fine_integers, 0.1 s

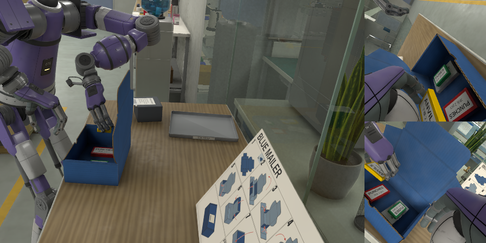R 369 -328 193, 0 0 -100, 79 62 0, 35, tips 15 22 124, 21 72 126, 4 71 125, -13 72 122. L 379 -80 111, 38 21 -90, -55 83 -4, 67, tips 14 -7 124, 22 -91 126, 4 -87 125, -12 -84 122. Base. Camera 1042 -941 636, -35 83 -42, 90 42 8
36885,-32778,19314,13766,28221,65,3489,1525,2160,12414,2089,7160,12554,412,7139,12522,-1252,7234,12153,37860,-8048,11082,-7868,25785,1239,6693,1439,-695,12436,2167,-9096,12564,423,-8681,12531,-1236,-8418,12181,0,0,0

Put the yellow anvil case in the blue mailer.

36874,-32802,19373,13738,28238,54,3525,1537,2127,12420,2087,7160,12580,411,7084,12483,-1255,7280,12156,39675,-10796,8486,-6059,26158,679,5228,1506,-1892,12464,2068,-8230,12636,456,-8299,12494,-1238,-8403,12180,-6,-20,1
